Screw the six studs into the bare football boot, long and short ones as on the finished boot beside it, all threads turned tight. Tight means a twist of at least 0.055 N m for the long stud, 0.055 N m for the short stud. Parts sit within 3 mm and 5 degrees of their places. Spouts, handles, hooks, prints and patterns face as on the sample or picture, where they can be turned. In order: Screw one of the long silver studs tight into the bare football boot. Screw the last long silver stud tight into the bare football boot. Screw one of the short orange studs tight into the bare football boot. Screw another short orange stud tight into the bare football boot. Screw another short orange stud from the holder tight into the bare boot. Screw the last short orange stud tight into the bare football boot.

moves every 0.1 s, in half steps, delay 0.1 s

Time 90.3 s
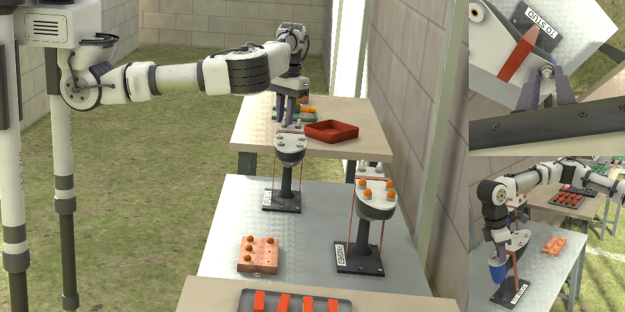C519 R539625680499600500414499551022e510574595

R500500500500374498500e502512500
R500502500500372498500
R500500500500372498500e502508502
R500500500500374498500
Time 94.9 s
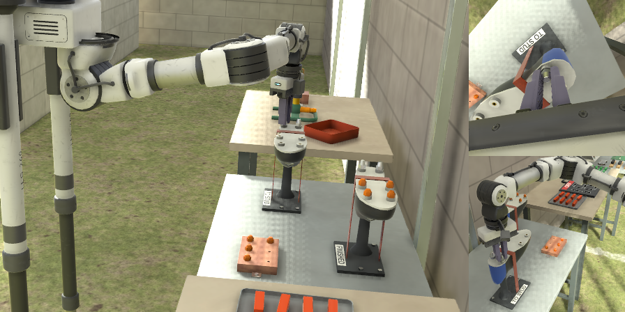C519 R539625680500600500550500587013e509568595

hold
R500500500500500500500
R500500500500502500500
R500500500500504500500
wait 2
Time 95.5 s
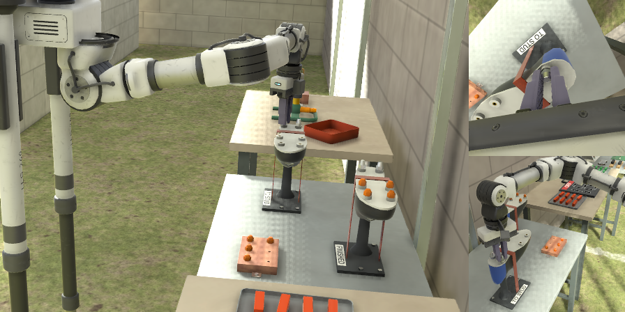C519 R539625680500600500551500586013e509568596

R500500500500502500500
R500500500500504500500
hold
hold
R500500500500504500500
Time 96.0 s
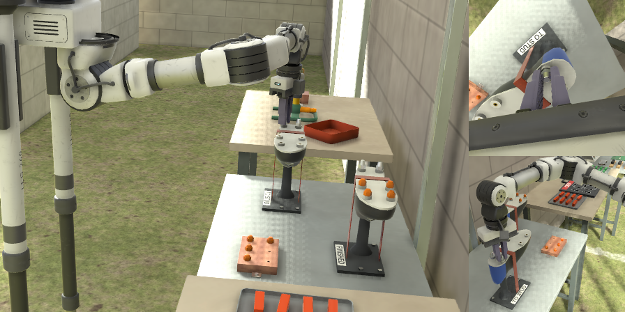C519 R539625680500600499552501585013e509568596

hold
R500500500500504500500
hold
hold
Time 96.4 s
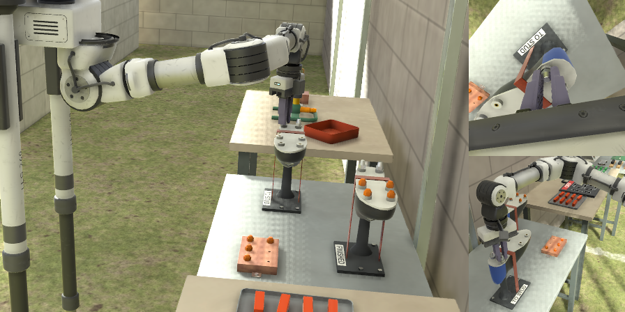C519 R539625680500600499554501584012e509568596

R500500500500508500500
R500500500500516500500e498492500
R500500500500522500500
R500500500500498500500
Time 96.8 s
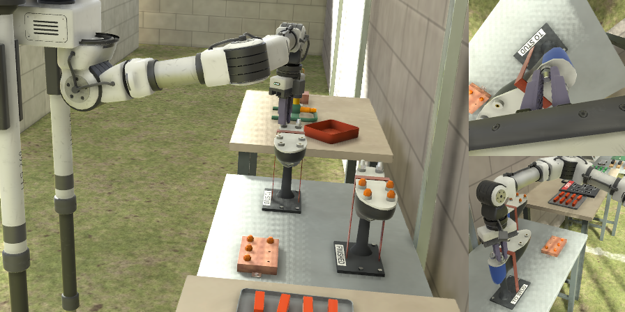C519 R539625680500600499557501582013e509567596

hold
hold
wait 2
R500500500500502500500
R500500500500504500500
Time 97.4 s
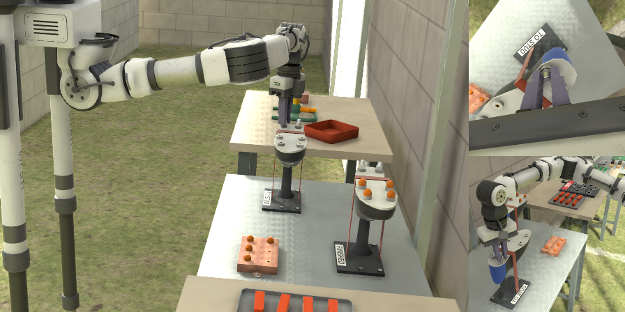C519 R539625680500600499555501583013e509567596

hold
hold
R500500500500504500500
hold
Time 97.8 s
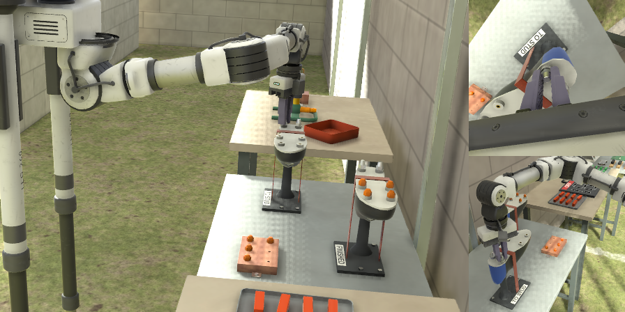C519 R539625680500600499557501582013e509567596

R500500500500504500500
hold
hold
R500500500500502500500
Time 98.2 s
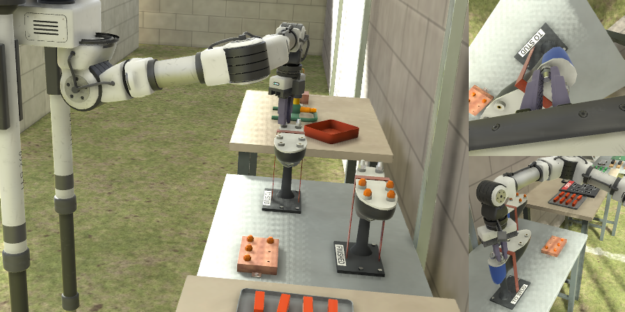C519 R539625680500600499559501581013e509567596

R500500500500504500500
R500500500500504500500
hold
hold
R500500500500504500510
R500500500500504500509
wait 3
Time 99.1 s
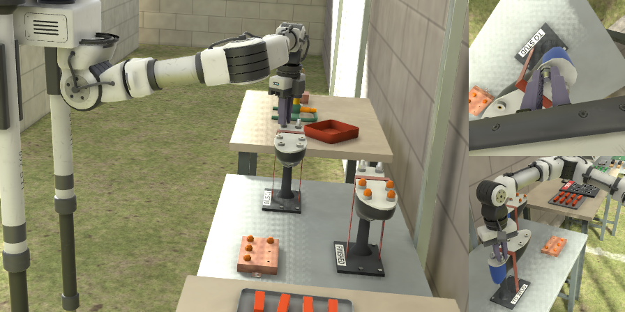C519 R539625680500600499559501580018e509567596

hold
hold
hold
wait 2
R500486500500494500507
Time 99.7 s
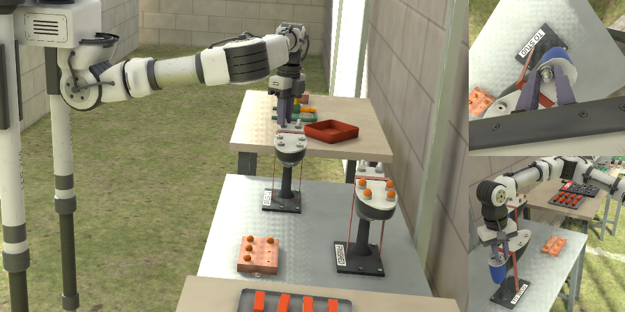C519 R539625680500600499561501580022e509567596

R501474496500486498500
R500468478506472489500
R499472451511460476500
R499474418509448463500e457488380
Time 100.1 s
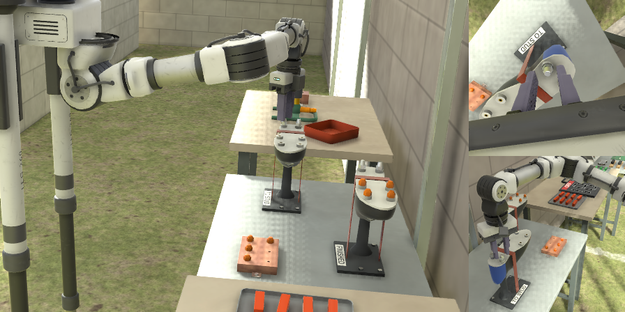C519 R539621679502600501553498585029e508566593

R497476394504442456500e437488358
R494480379494434454500e421490355
R493486373486430455500e409496363
R493490371473426456500e402496380
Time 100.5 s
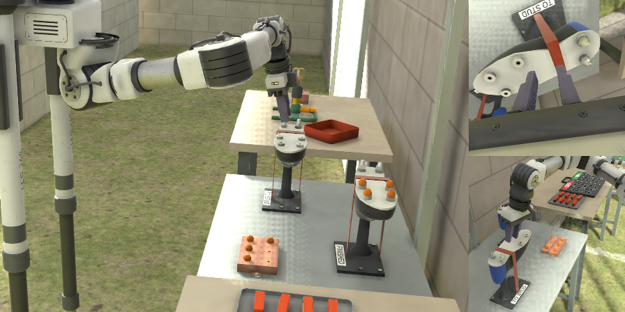C519 R538616656531594510506487599029e492564561

R493496371463426461500e396498391
R491506370451426469500e395494408
R489518370445426478500e396494424
R487536374441424489500e403492442
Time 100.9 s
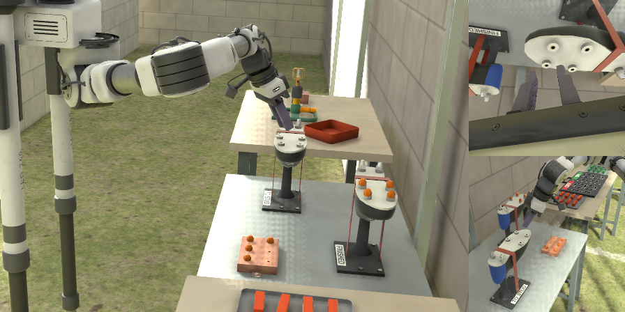C519 R536616630549587507456518588029e471563541

R486552379439424501500e415498452
R485574394443424512500e437500468
R486592410449424521500e461504481
R487608428458426529500e486510489
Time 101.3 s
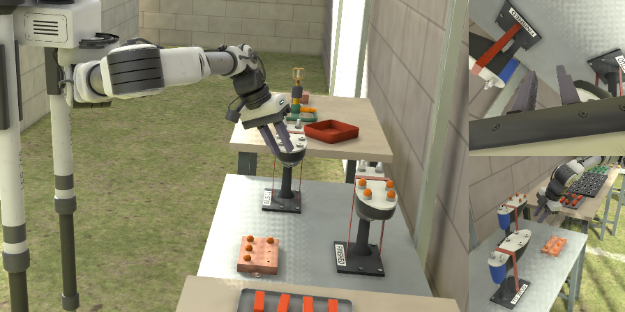C519 R534625610547588499423542549029e459563534

R485614446467426535500
R488610467478430541500
R487598481486436542500
R489580492494442542500
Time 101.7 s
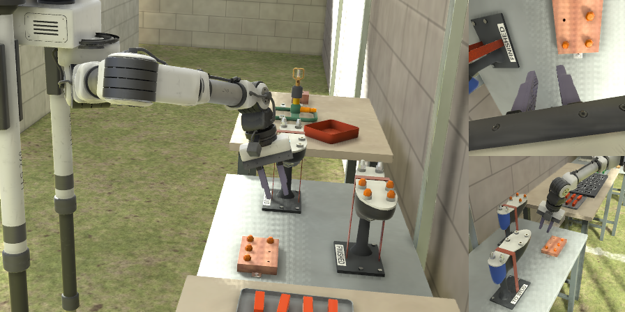C519 R530650598523597497403523490029e461569534

R491564496499450536500e545532519
R494546501501464527500
R496530501499478514500
R498516500
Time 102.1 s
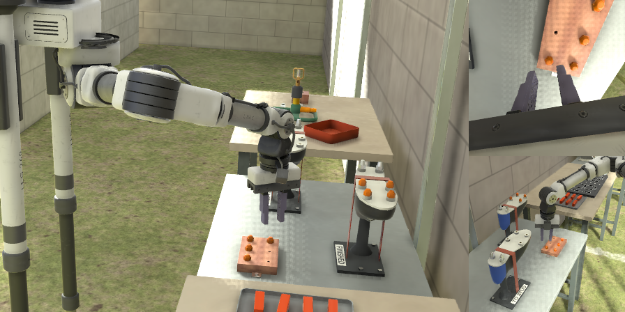C519 R529662597501600500408501460029e468575536

R500504500500496500500
R500500500
hold
hold
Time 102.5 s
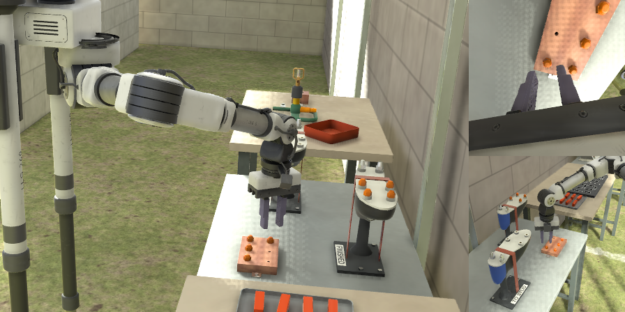C519 R528663597500600500409500458029e468575536

R500512498
R500526498
R500536498
R500538500
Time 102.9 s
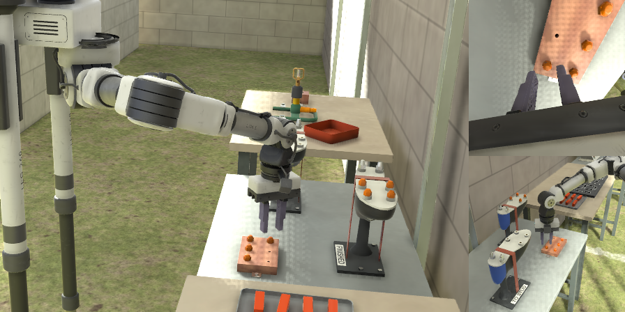C519 R528666597500600500409500458029e469577536

R500532500
R498524500500500500471
R500512498
R500504498
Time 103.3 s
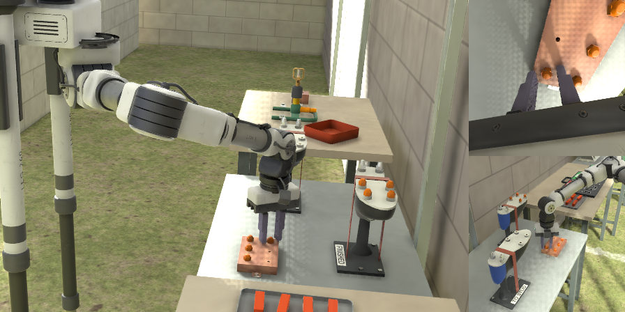C519 R528672597500600500409500458029e469581536

hold
hold
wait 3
R500488500500496500500e503486505
R500472500500488500500
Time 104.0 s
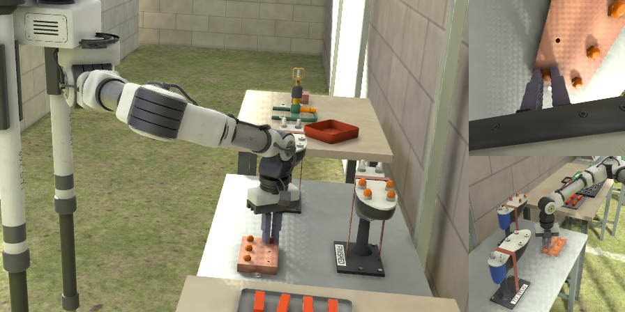C519 R528672597500600500409500458013e469581536

R502450502500474500500
R499432504500462500500
R501408506500450500500e486450499
R504390511500442500500e487440504
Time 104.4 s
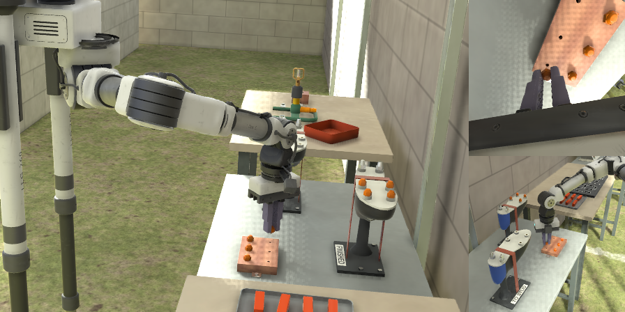C519 R528662597500600500420500440013e467573536

R508376522500434500500e496442511
R512372535500428500500e505450517
R519376554500424500500e525458529
R525384572500422500500e545462543
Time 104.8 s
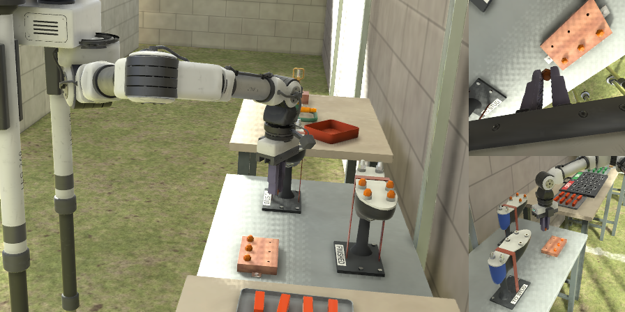C519 R530637602501600500455500411013e468563540

R532406593500420500500e567476557
R539426609500420500500e581488570
R543452622500422500500e591500582
R544470624500424500500e589506590
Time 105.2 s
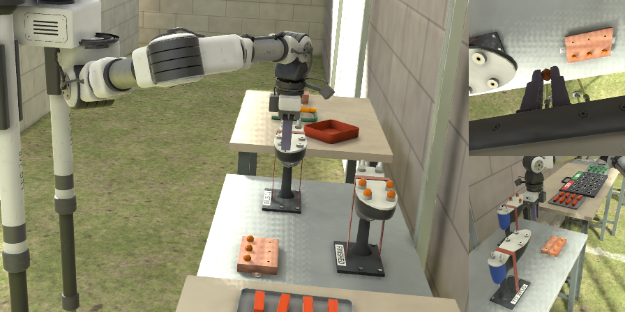C519 R536620618500600500501500400013e479559549

R542488615500430500500e579512588
R536498602500436498500e566516581
R532502583502444498500e550516568
R524504567502454498500
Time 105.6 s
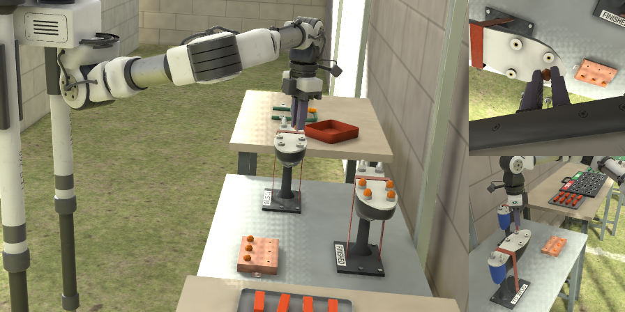C519 R545616641499600499549500413013e495561566

R518504546500468498500
R511504530500480498500
R505502515500490500500
hold
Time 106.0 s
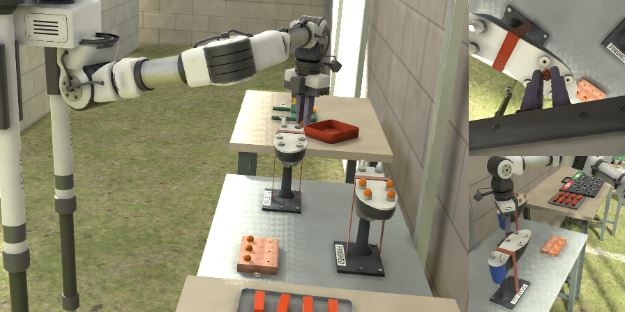C519 R549617652500600500569500427013e501564575

hold
hold
R500510500
R500520500
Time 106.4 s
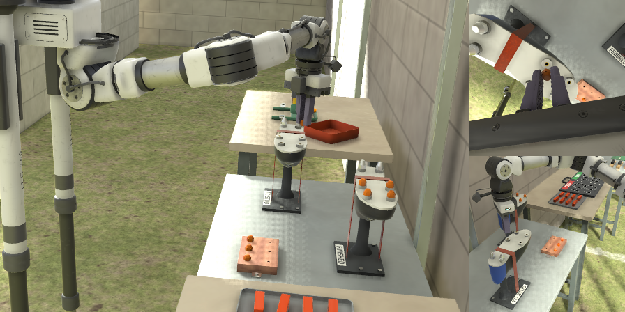C519 R549617652500600500570500428013e501564576

R500528500500502500500
R500528500e501510496
R500524500e500504498
R500518500
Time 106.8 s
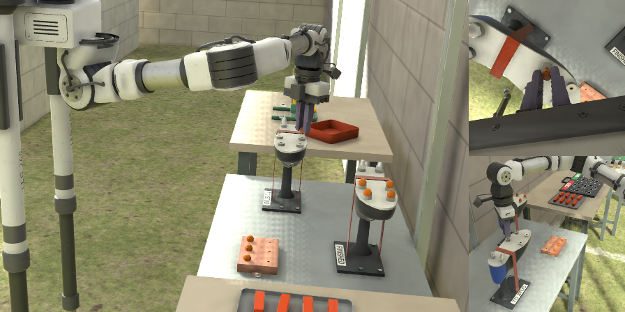C519 R549623652500600500569500428013e502566576

R500512500
R500508500
R500504500
hold
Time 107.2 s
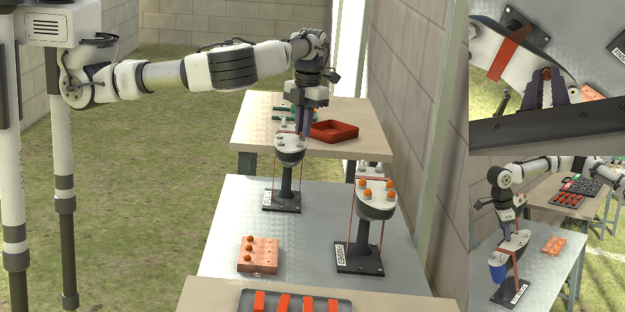C519 R549624652500600500569500428013e502567575

hold
R502502500500548500500
R502502500500596500500e496484501
R502502500500624500500e493474503
R502502500500626500500
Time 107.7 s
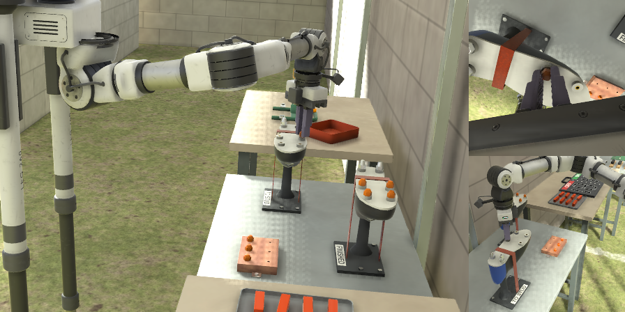C519 R549625652500600500535500406013e501564576

R502502500500624502500e493476503
R500502500500624502500e491468504
R500502500500626502500e498490502
R500502500502626502500
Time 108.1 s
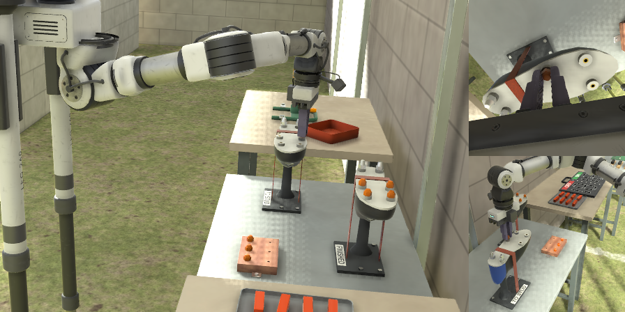C519 R549625652500600500452500412013e500560577

R500502500502624502500
R500502500502624502500e500500500
R500502500502626502500
R500502500502626502500
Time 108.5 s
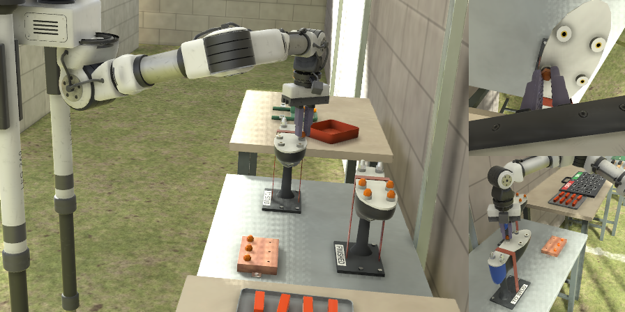C519 R549625652501600499402501479013e500560577

R500502500502624502500e501508496
R500502500502624502500
R500502500502624502500
R500502500502626500500e501508496
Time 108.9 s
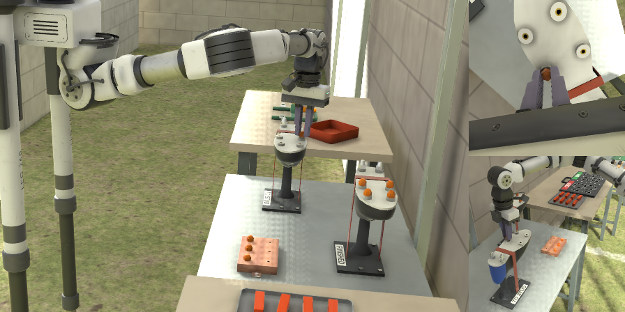C519 R549625652500600499414501552013e500560577

R500502500502624500500
R500502500502624502500
R500502500502624500500e499502496
R500502500502626500500
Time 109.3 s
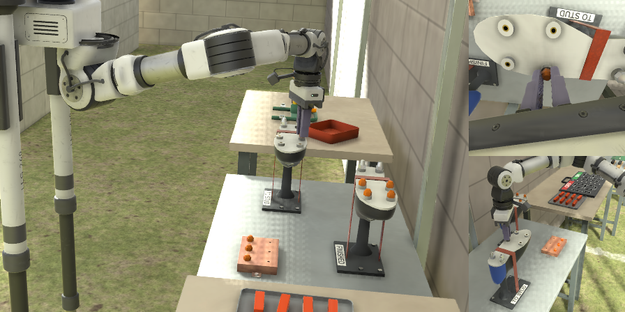C519 R549625652500600499494501600013e500560577

R500502500502626502500
R500502500502624500500e501508496
R500502500502624500500
R500502500502624500500
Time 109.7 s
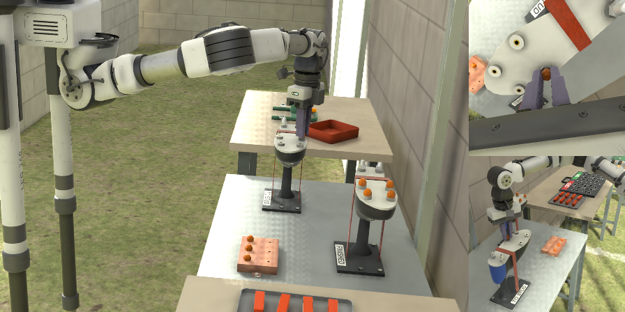C519 R549625652500600499572501570013e501560577

R500500500502626500500
R500500500502618500510e493476505
R500500500502576500509
R500500500502532500500
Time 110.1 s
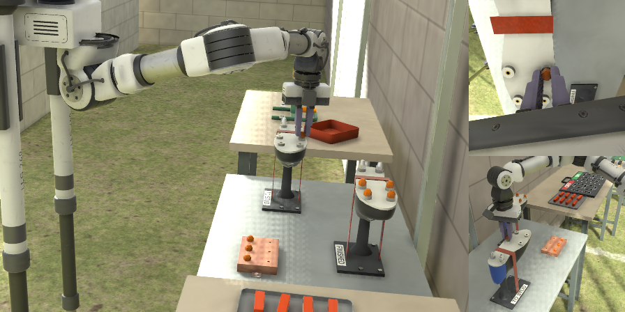C519 R549625652500600499600500503013e500558577

hold
hold
hold
hold
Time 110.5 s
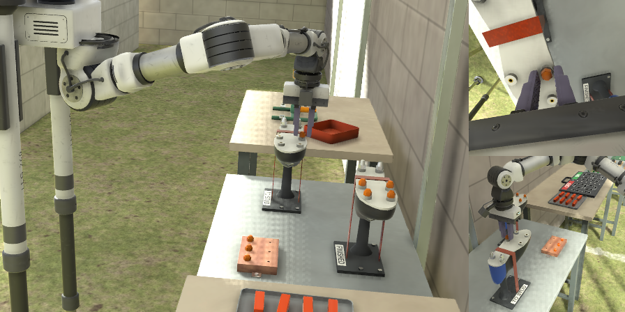C519 R549625652500600500599500489022e499557577

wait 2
R500500500500452500500e503510496
R500500500500404498500
R500502498500376498500e508530491
R500502500500374500500
